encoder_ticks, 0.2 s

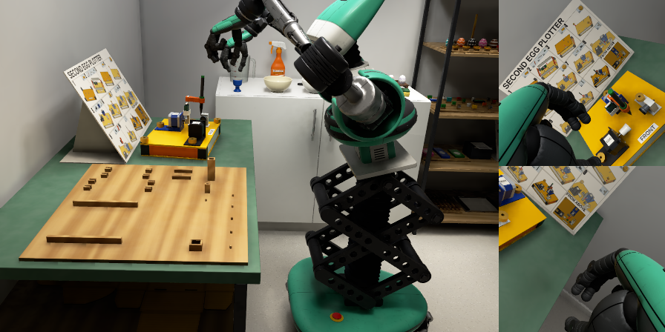R joints 142 78 -91 124 -88 87 -138, 462 -259 1053, 0 0 -100, 100 9 0, 26, tips 15 26 124, 23 67 126, 6 67 125, -10 41 66, -22 39 60. L joints 144 45 -85 106 99 -83 44, 488 76 1140, 5 -3 -100, -93 37 -6, 39, tips 15 -20 125, 24 -74 125, 7 -74 125, -10 -40 66, -21 -39 59. Torso joints 141. Base. Camera 447 1470 1378, -3 -92 -38, -100 2 3
3669,2932,1016,3456,1047,3039,475,26,15,26,124,23,67,126,6,67,125,-10,41,66,-22,39,60,3690,2556,1081,3250,3174,1106,2550,39,15,-20,125,24,-74,125,7,-74,125,-10,-40,66,-21,-39,59,141,0,0,2048

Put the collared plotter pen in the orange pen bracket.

done
